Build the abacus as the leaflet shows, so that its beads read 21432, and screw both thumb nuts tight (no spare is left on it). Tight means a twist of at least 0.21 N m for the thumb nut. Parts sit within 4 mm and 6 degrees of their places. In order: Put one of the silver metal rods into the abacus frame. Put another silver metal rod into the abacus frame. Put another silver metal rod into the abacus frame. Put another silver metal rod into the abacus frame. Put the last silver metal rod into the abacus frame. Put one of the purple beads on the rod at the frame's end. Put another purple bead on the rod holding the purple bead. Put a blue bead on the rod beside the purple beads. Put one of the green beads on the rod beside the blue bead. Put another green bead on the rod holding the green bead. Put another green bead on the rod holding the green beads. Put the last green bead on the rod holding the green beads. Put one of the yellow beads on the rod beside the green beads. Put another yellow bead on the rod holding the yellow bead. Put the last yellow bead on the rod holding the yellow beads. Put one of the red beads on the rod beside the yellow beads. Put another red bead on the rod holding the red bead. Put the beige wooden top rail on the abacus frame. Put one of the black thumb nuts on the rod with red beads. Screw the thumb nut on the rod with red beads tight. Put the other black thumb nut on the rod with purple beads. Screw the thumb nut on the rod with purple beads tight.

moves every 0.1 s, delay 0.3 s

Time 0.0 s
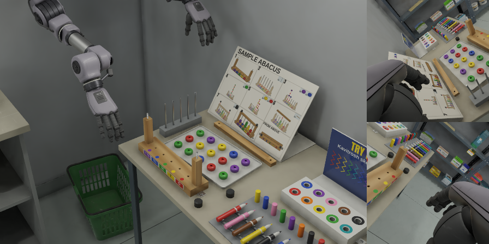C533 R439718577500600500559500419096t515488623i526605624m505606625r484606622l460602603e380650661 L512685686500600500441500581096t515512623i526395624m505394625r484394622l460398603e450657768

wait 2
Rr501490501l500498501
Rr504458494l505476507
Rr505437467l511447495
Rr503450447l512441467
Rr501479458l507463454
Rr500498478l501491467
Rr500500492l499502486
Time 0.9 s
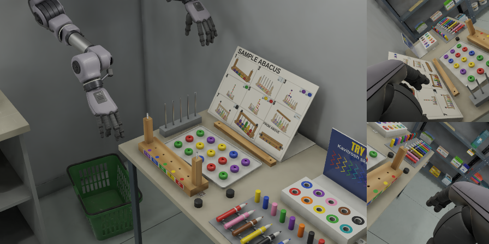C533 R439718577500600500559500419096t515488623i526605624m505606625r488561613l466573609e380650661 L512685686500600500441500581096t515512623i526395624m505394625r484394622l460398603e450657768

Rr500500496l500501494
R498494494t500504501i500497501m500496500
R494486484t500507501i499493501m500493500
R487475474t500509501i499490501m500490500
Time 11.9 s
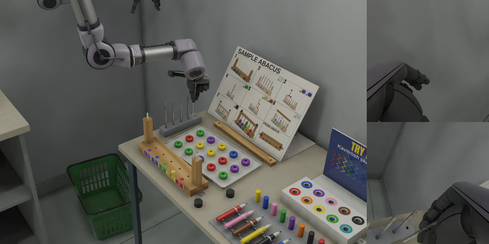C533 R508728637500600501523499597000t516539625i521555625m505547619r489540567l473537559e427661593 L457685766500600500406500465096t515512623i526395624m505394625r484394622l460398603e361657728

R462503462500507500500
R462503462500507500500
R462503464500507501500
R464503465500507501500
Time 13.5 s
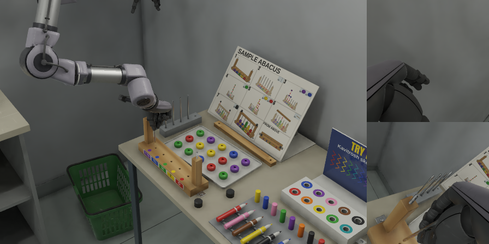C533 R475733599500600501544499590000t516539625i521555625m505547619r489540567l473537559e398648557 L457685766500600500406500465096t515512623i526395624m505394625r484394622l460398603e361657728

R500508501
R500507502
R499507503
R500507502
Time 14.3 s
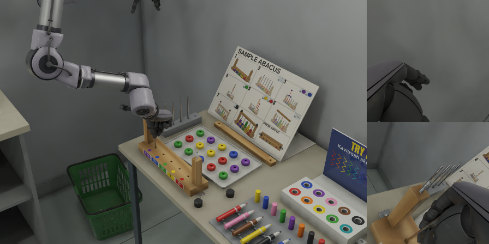C533 R475741600500600501544499590000t516539625i521555625m505547619r489540567l473537559e399651562 L457685766500600500406500465096t515512623i526395624m505394625r484394622l460398603e361657728

R500503500t500500499i500498500
R500505500t500499500i500499500
R500505500i500501500m500501500
R500503500
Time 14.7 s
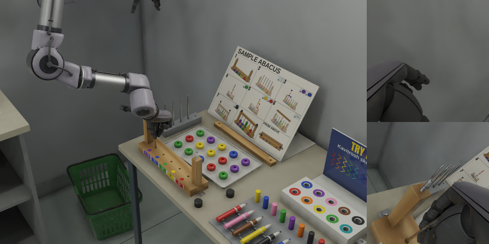C533 R475742600500600501544499590000t516539625i521555625m505547619r489540567l473537559e399651562 L457685766500600500406500465096t515512623i526395624m505394625r484394622l460398603e361657728

R500502500t501500500i500502500m500502501
R500499500t500499500m500502501
R500488500t500495500i500505500m500506501
R500475500t499492500i501507500m500512504
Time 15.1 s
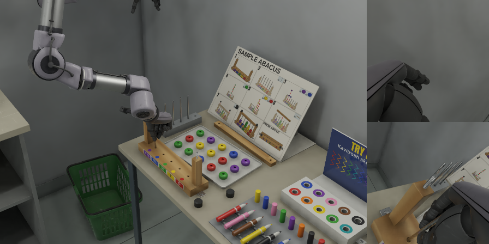C533 R475743600500600501544499590000t516537625i521556625m505548619r489540567l473537559e400651563 L457685766500600500406500465096t515512623i526395624m505394625r484394622l460398603e361657728

R500462500t499494499m500512504
R501454502i500503500m500509504
R507455512501498500500
R515463524501496500500
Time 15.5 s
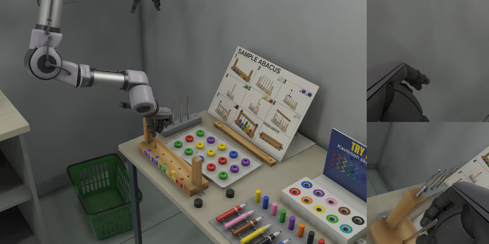C533 R475736600500600501544499590013t515532625i522562625m505557622r489540567l473537559e398650561 L457685766500600500406500465096t515512623i526395624m505394625r484394622l460398603e361657728

R524479537500494500500m500501501
R528493543500493500500
R529501546500492500500
R529502546500491500500
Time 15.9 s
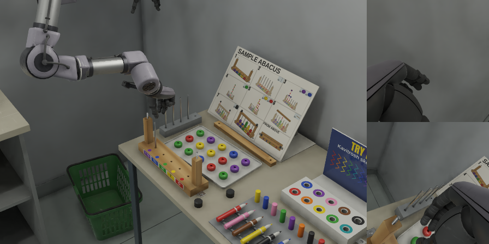C533 R479719607501600502541498591018t515530624i522564625m505563624r489540567l473537559e398647556 L457686766500600500406500465096t515512623i526395624m505394625r484394622l460398603e361657728

R529503546500491500500
R528503546500491500500
R527503544500492500500
R526502542500493500500
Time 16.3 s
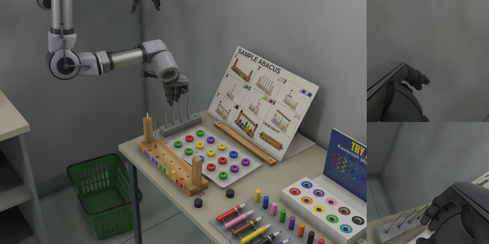C533 R491720626500600502530498595019t515530624i522564625m505564625r489540567l473537559e408658578 L457685766500600500406500465096t515512623i526395624m505394625r484394622l460398603e361657728

R522502535500494500500
R516501526500495499500
R508501513
hold
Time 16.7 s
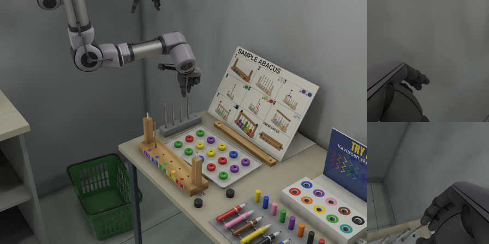C533 R502721644500600502519498598019t515530624i522564625m505564625r489540567l473537559e422662599 L457685766500600500406500465096t515512623i526395624m505394625r484394622l460398603e361657728

R500500499500500500500
hold
R500502500t500501500i500499500m500498500
R499512500m500499500
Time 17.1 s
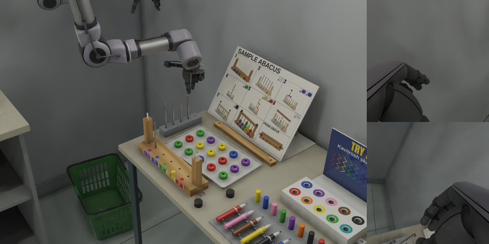C533 R505721649500600502516498599019t515530624i522564625m505564625r489540567l473537559e427661606 L457686766500600500406500465096t515512623i526395624m505394625r484394622l460398603e361657728

R499525500t501506499i500497499m500497499r500500498l500500499
R499537500t500502500i500498500m500498500r500500499l500500501
R500543500t500502500i500499500m500499500l500500501
R499540500t500505499i500498500m500497499r500500499l500500499
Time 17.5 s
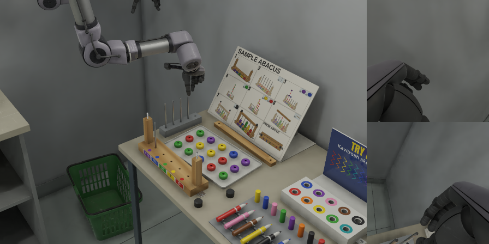C533 R505725649500600502515498599017t515531624i522563625m505562625r489540566l473537559e428661606 L457685766500600500406500465096t515512623i526395624m505394625r484394622l460398603e361657728

R500531499t500499500i500501500m500501500r500500501l500500499
R500516499t500502500i500499500m500498500r500500501
R500506500t500497501i500500501m500501501l500500501
hold
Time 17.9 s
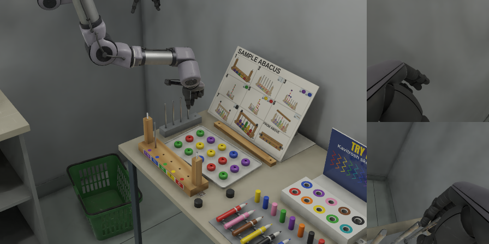C533 R505741649500600502515498599010t515536623i522561625m505560624r489540565l473537559e433660607 L457685766500600500406500465096t515512623i526395624m505394625r484394622l460398603e361657728

hold
Rt500503501i500498500m500497500
Ri500497500m500495498
Rt500504500m500495498
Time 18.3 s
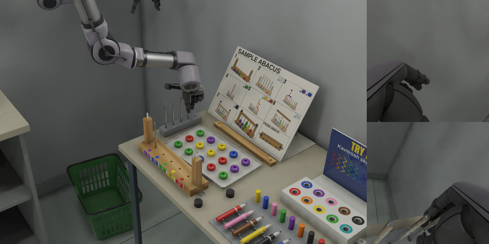C533 R505744648500600502516498599012t515533624i522561626m505560625r489540566l473537559e434660608 L457685766500600500406500465096t515512623i526395624m505394625r484394622l460398603e361657728

Rt501504499i500496499m500495497
Ri500495499m500495498
Rm500495498
Rt500502500i500495498m500495497
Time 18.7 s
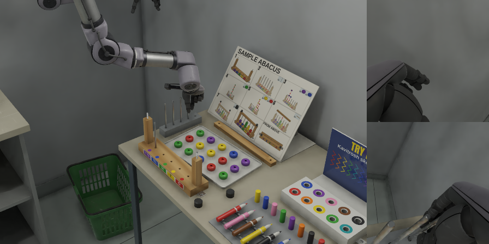C533 R505744648500600502516498599005t515537625i521558626m505555624r489540566l473537559e434660608 L457685766500600500406500465096t515512623i526395624m505394625r484394622l460398603e361657728

Rt501504499i500495498m500496497
Rt501506499i500495498m500497498
Rt501507498m500498498
Rt501507498m500499499
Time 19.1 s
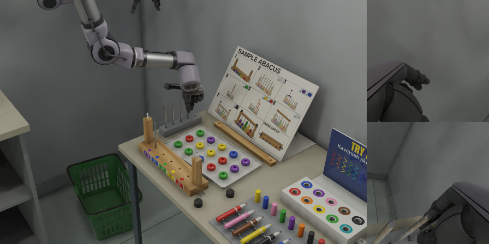C533 R505744648500600502516498599000t516537625i521555625m505549620r489540566l473537559e434660608 L457685766500600500406500465096t515512623i526395624m505394625r484394622l460398603e361657728

Rt502508498
hold
R500498500
R500494500
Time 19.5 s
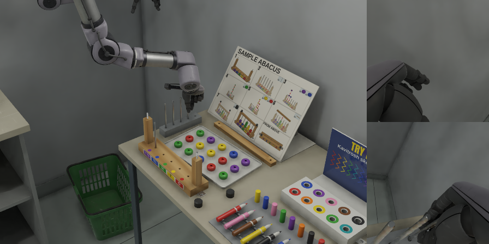C533 R505744648500600502516498599000t516539625i521555625m505547618r489540566l473537559e434660608 L457685766500600500406500465096t515512623i526395624m505394625r484394622l460398603e361657728

R500485500
R500475498
R499466489
R498463478500501500500
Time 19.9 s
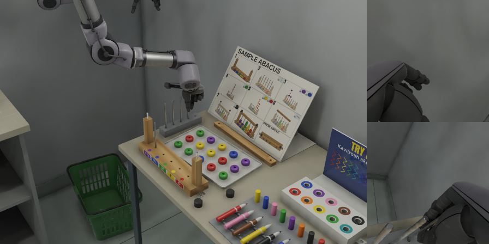C533 R505742648500600502515498599000t516539625i521555625m505547618r489540566l473537559e434660607 L457685766500600500406500465096t515512623i526395624m505394625r484394622l460398603e361657728

R497470464
R496481454500502501500
R494489449500502501500
R492493448500502500500
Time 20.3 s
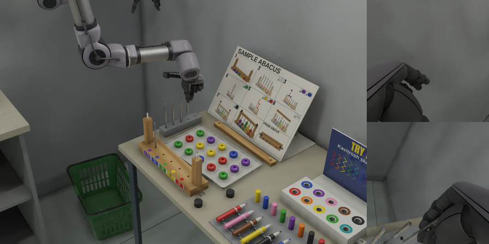C533 R504728642501600502516498599000t516540625i521555625m505547618r489540566l473537559e428661602 L457685766500600500406500465096t515512623i526395624m505394625r484394622l460398603e361657728

R487497448500502500500
R482501450500502500500
R477506454501502500500
R474510455500502500500
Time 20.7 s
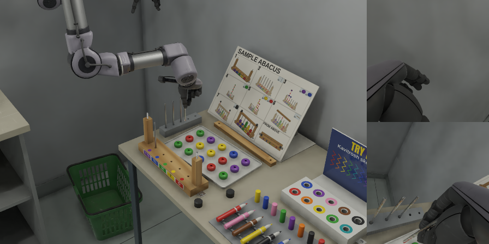C533 R500723619501600501520498598000t516540625i521555625m505547618r489540566l473537559e422658576 L457685766500600500406500465096t515512623i526395624m505394625r484394622l460398603e361657728

R472512458500502501500
R472512461500502501500
R477510468500502500500
R483508477
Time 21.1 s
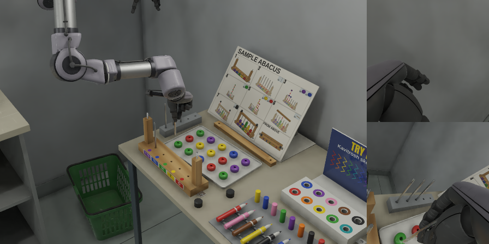C533 R492726602501600501522498598000t516540625i521555625m505547618r489540566l473537559e416652561 L457686766500600500406500465096t515512623i526395624m505394625r484394622l460398603e361657728

R491505489
hold
R500500500
hold
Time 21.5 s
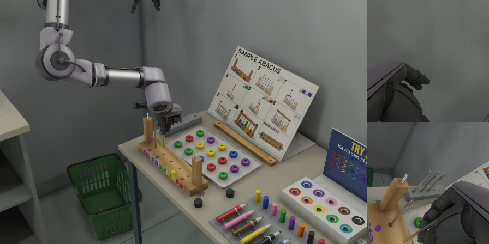C533 R483730590500600502524498597000t516540625i521555625m505547618r489540566l473537559e411644548 L457685766500600500406500465096t515512623i526395624m505394625r484394622l460398603e361657728

hold
R500505500
R501510499
R500513500
R500512500
